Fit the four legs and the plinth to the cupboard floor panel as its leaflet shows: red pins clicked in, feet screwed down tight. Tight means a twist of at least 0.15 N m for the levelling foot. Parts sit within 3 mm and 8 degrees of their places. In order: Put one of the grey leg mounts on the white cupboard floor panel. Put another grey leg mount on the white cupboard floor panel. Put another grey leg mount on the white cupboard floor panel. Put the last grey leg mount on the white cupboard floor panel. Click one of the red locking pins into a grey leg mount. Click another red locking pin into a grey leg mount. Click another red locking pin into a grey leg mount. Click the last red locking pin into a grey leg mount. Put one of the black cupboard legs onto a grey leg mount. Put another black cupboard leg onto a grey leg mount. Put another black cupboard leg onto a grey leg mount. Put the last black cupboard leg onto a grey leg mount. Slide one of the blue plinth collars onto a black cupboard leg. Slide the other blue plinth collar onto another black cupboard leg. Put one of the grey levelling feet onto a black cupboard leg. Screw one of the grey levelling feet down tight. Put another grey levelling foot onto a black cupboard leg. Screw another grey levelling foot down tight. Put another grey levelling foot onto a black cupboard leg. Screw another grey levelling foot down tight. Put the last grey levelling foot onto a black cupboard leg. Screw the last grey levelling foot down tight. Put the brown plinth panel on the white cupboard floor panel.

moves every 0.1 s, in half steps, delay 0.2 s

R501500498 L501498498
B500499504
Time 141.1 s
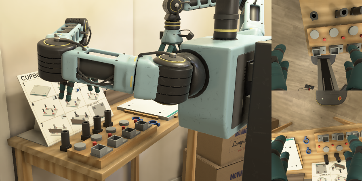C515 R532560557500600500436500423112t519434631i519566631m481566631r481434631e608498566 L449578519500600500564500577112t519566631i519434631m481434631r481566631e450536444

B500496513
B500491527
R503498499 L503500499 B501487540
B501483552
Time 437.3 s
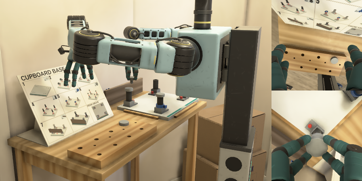C515 R494595652500600500520500402021t520482630i519519631m481518630r481482631e569545672 L441578567500600500541500591112t519566631i519434631m481434631r481566631e463535494

R538492556502404501500i501481492m501484494r501519492
R540490556503402499500i501481492m501484494r501519492
R540490556503402499500i501481492m501484494r501519492
R540490558503402499500i501481492m501484494r501519492
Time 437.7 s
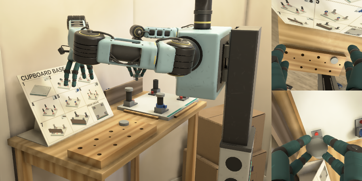C515 R501594663499600500571500430021t519482630i519519631m481518630r481482631e577545672 L441578567500600500541500591112t519566631i519434631m481434631r481566631e463535494

R538492556500404500500i501481492m501484494r501519492
R538492556500404500500i501481492m501484494r501519492
R540492556500404500500i502481492m502484494r502519492
R540492556502404501500i502481492m502484494r502519492
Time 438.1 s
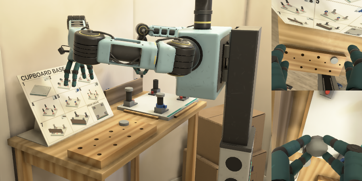C515 R508592673500600500598500483021t519482630i519519631m481518630r481482631e585544672 L441578567500600500541500591112t519566631i519434631m481434631r481566631e463535494

R540490556502404501500i502481492m502484494r502520492
R538490556503402499500i502481492m502484494r502520492
R538490558503402499500i502481492m502484494r502520492
R538494556503402499500i502481492m502484494r502519491
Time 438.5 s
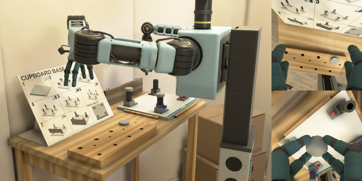C515 R515591684499600500592501540021t519482630i519519631m481518630r481482631e591544671 L441578567500600500541500591112t519566631i519434631m481434631r481566631e463535494

R538496556500404500500i502481492m502484494r502519491
R540498556500404500500i502481492m502484494r502519491
R538500556500404500500i502481492m502484494r502519492
R538508556502402501500i502481492m502484494r502519492
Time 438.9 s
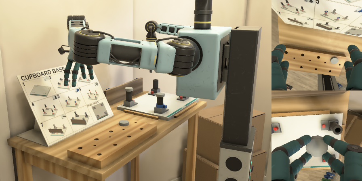C515 R521590694500600500553500585021t519482630i519519631m481518630r481482631e594544671 L441578567500600500541500591112t519566631i519434631m481434631r481566631e463535494

R537516553502402501500i502481492m502484494r502519492
R533530547503402499500i502481492m502484494r502519492
R527540536503408499500i502481492m502484494r502519492
R517550522503426499500i502481492m502484494r502519492
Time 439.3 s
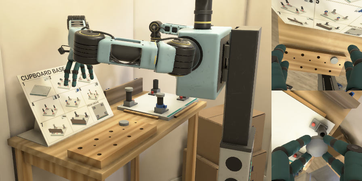C515 R528592705500600499496501600021t519482630i519519631m481518630r481482631e596544670 L441578567500600500541500591112t519566631i519434631m481434631r481566631e463535494

R509550510502450501500i502481492m502484494r502519492
R506534502500474500500t498509497i502481492m502484494r502519492
Ri502481492m502484494r502519492
R501502496500496500500i502481492m502484494r502519492
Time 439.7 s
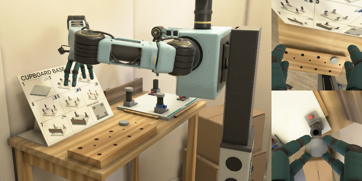C515 R532600710500600500451500587021t519482630i519519631m481518630r481482631e597545670 L441578567500600500541500591112t519566631i519434631m481434631r481566631e463535494

Ri502481492m502484494r502519492
R501498496502500501500i502481492m502484494r502519492
Ri502481492m502484494r502519492
Ri502481492m502484494r502519492
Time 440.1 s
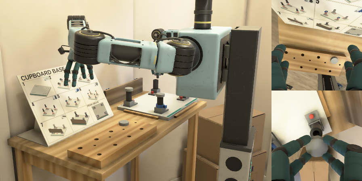C515 R532602710500600500446500584021t519482630i519519631m481518630r481482631e597545670 L441578567500600500541500591112t519566631i519434631m481434631r481566631e463535494

Ri502481492m502484494r502519492
R496498494i502481492m502484494r502519492
R493498491i502481492m502484494r502519492
R489498489i502481492m502484494r502519492
R489498489i502481492m502484494r502519492
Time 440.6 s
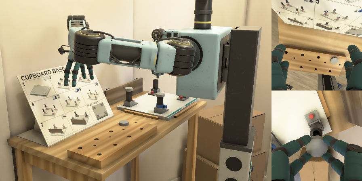C515 R532602710500600500447500585021t519482630i519519631m481518630r481482631e597545670 L441578567500600500541500591112t519566631i519434631m481434631r481566631e463535494

R491500490i502481492m502484494r502519492
R491502490i502481492m502484494r502519492
R495502492i502481492m502484494r502519492
R497502492i502481492m502484494r502519492
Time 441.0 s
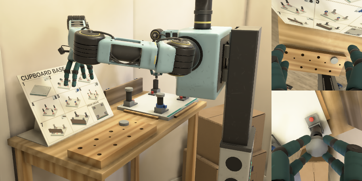C515 R530602709500600500447500585021t519482630i519519631m481518630r481482631e596545670 L441578567500600500541500591112t519566631i519434631m481434631r481566631e463535494

R498504495i502481492m502484494r502519492
R500508496i502481492m502484494r502519492
R501512496i502481492m502484494r502519492
R501512496i502481492m502484494r502519492
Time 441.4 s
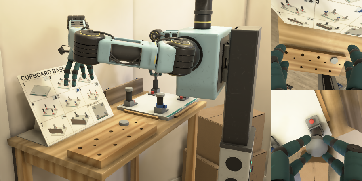C515 R529603708500600500447500585021t519482630i519519631m481518630r481482631e596545670 L441578567500600500541500591112t519566631i519434631m481434631r481566631e463535494

R501512498i502481492m502484494r502519492
R501512498i502481492m503484494r502519492
Ri502481492m503484494r502519492
Ri502481492m503484494r502519492
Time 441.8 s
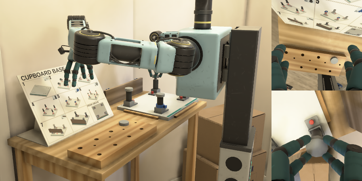C515 R529606708500600500447500585021t519482630i519519631m481518630r481482631e596546670 L441578567500600500541500591112t519566631i519434631m481434631r481566631e463535494

Ri503481492m503484494r503519492
Ri503481492m503484494r503519492
Ri503481492m503484494r503519492
R501498496500504500500i503481492m503484494r503519492
R501498496500540500500i503481492m503484494r503519492
R501500498500582500500i503481492m503484494r503519492
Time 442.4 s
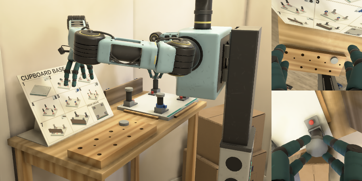C515 R529607708500600500447500585021t519482630i519519631m481518630r481482631e596546670 L441578567500600500541500591112t519566631i519434631m481434631r481566631e463535494

R501500498500614500500i503481492m503484494r503519492
R501500498500626500500i503481492m503484494r503519492
R501500498502630501500i503481492m503484494r503519492
R501500498502630501500i503481492m503484494r503519492
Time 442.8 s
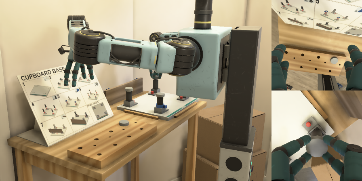C515 R529607708500600500483500599021t519482630i519519630m481518630r481482631e595546670 L441578567500600500541500591112t519566631i519434631m481434631r481566631e463535494

R501500496502630501500i503481492m503484494r503519492
R501500498499630502500i503481492m503484494r503519492
R501500498500630500500i503481492m503484494r503519492
R501500498500630500500i503481492m503484494r503519492
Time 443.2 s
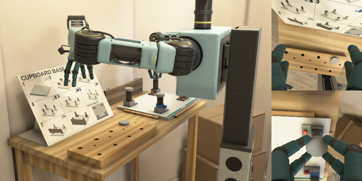C515 R529607708500600500559500581021t519482630i519519630m481518630r481482631e595546670 L441578567500600500541500591112t519566631i519434631m481434631r481566631e463535494

R501498496502628501500i503481492m503484494r503519492
R501498498502628501500i503481492m503484494r503519492
R501500498500630500500i503481492m503484494r503519492
R501500498500630500500i503481492m503484494r503519492
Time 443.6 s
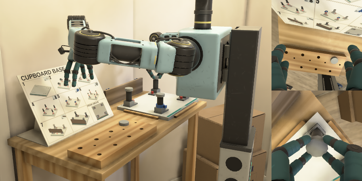C515 R529607708500600500599500515021t519482630i519519630m481518630r481482631e595546670 L441578567500600500541500591112t519566631i519434631m481434631r481566631e463535494

R501500496500630500500i503481492m503484494r503519492
R501498496502630501500i503481492m503484494r503519492
R501500498500630500500i503481492m503484494r503519492
R501500498500628500500i503481492m503484494r503519492
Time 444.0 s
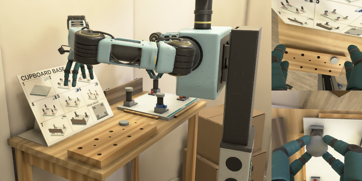C515 R529607708500600500580500440021t519482630i519519630m481518630r481482631e595546670 L441578567500600500541500591112t519566631i519434631m481434631r481566631e463535494

R501500498500628500500i503481492m503484494r503519492
R501498496500630500500i503481492m503484494r503519492
R501500496500630500500i503481492m503484494r503519492
R501500496500630500500i503481492m503484494r503519492
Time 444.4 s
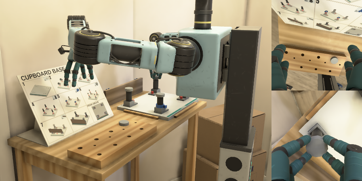C515 R529607708500600500513500401021t519482630i519519630m481518630r481482631e595547670 L441578567500600500541500591112t519566631i519434631m481434631r481566631e463535494

R501500498502630501500i503481492m503484494r503519492
R499498497502630501500i503481492m503484494r503519492
R501498498500628500500i503481492m503484494r503519492
R501500498499624502500i503481492m503484494r503519492e497496503
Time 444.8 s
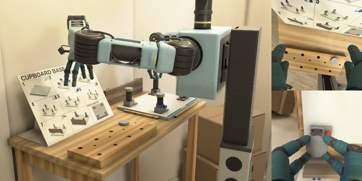C515 R529607708500600500438500421021t519482630i519519630m481518630r481482631e595547670 L441578567500600500541500591112t519566631i519434631m481434631r481566631e463535494

R501500496499588502500i503481492m503484494r503519492
R501498496500548500500i503481492m503484494r503519492
Ri503481492m503484494r503519492
Ri503481492m503484494r503519492
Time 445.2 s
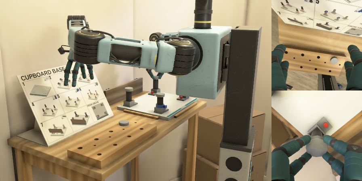C515 R529607708500600500402500482021t519482630i519519630m481518630r481482631e595546670 L441578567500600500541500591112t519566631i519434631m481434631r481566631e463535494

Ri503481492m503484494r503519492
Ri503481492m503484494r503519492
Ri503481492m503484494r503519492
Ri503481492m503484494r503519492
R500498496i503481492m503484494r503519492
Ri503481492m503484494r503519492
